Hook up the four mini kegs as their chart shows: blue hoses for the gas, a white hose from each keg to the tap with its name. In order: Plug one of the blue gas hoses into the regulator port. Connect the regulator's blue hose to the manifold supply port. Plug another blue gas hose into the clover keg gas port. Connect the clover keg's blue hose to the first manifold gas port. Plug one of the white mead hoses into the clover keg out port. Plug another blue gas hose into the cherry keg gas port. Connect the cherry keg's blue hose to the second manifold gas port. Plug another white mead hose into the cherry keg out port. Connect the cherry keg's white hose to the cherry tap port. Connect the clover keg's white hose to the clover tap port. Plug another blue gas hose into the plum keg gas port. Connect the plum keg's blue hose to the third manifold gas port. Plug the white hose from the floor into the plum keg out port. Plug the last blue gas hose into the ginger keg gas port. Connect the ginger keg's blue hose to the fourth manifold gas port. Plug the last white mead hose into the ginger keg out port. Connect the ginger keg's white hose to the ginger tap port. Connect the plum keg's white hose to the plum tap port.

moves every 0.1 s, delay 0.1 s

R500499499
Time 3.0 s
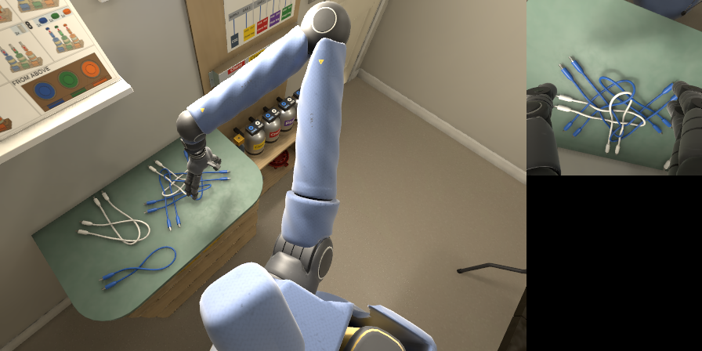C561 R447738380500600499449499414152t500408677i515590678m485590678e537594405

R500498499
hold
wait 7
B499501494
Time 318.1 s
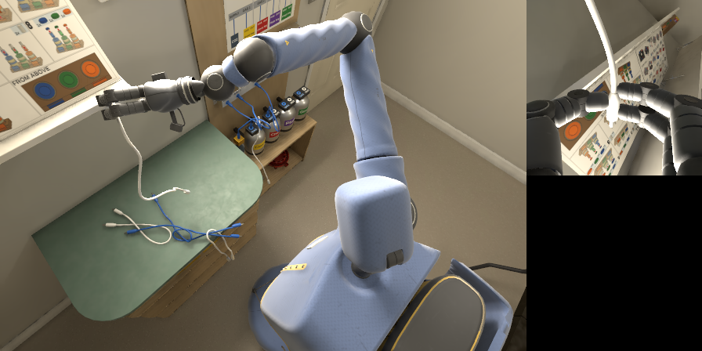C561 R412619360403521484495425434008t500483658i515512660m485515660e571622448

R500499497
hold
hold
hold
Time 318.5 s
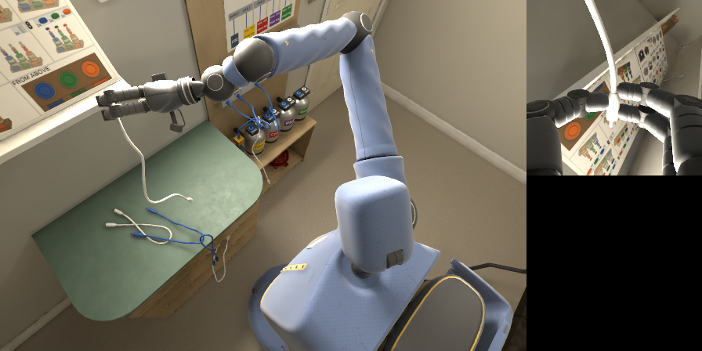C561 R412619359403521484495425434008t500483658i515512660m485515660e571622447

hold
hold
hold
hold
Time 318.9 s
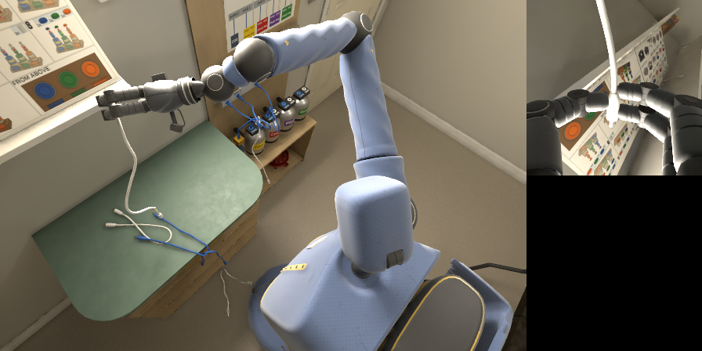C561 R412619359403521484495425434008t500483658i515512660m485515660e571622447

hold
hold
hold
hold
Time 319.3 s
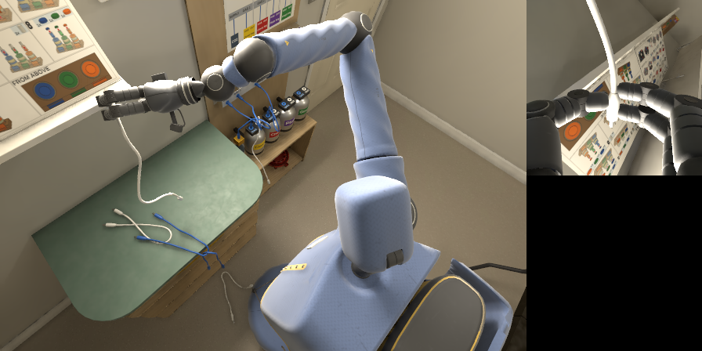C561 R412619359403521484495425434008t500483658i515512660m485515660e571622447

hold
hold
hold
hold
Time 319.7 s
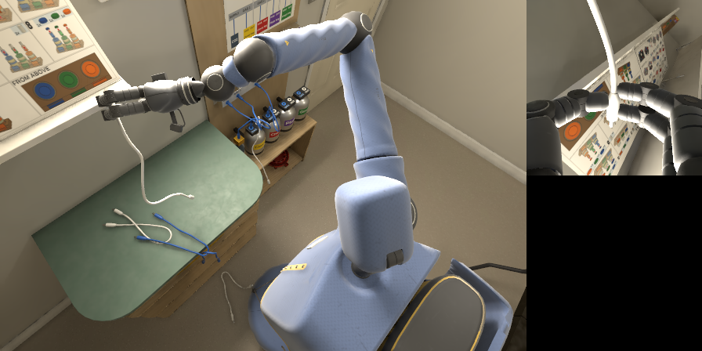C561 R412619359403521484495425434008t500483658i515512660m485515660e571622447

hold
hold
hold
hold
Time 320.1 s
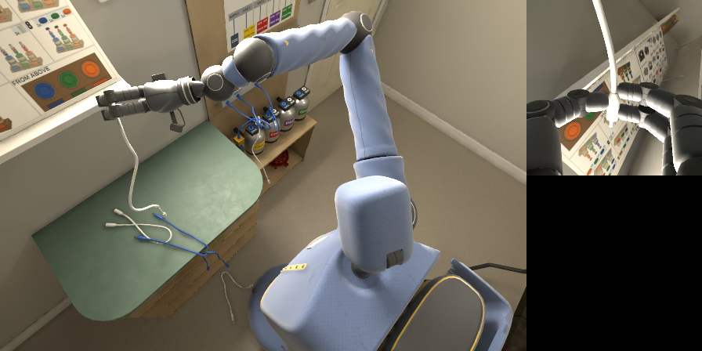C561 R412619359403521484495425434008t500483658i515512660m485515660e571622447

hold
hold
hold
hold
